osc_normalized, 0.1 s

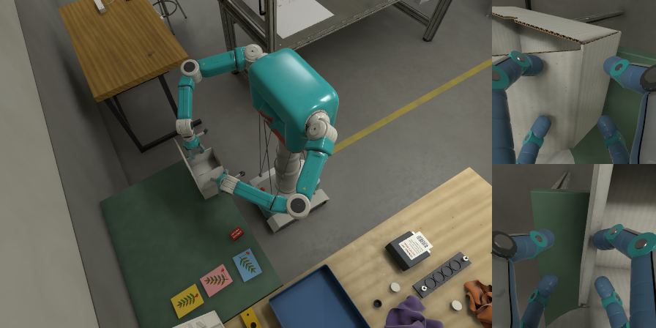R 500 -140 89, -1 1 -100, 68 73 0, 56, tips 0 -31 123, 30 0 122, 0 38 125, -31 0 123. L 466 116 118, 3 -58 -81, -73 55 -41, 69, tips 0 41 123, 43 0 123, 0 -41 123, -42 0 123. Base. Camera 593 815 1396, -18 -48 -86, -87 49 -9

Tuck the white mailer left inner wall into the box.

[0.000, 0.000, 0.000, 0.000, 0.000, 0.000, 0.19, 0.000, 0.000, 0.000, 0.002, 0.000, 0.006, 0.000, 0.000, 0.000, 0.000, 0.000, 0.000, 0.002, -0.010, -0.011, 0.000, 0.000, 0.000, -0.11, 0.000, 0.000, 0.000, 0.000, 0.000, 0.000, 0.000, 0.000, 0.000, 0.000, 0.000, 0.000, 0.000, 0.000, 0.000]
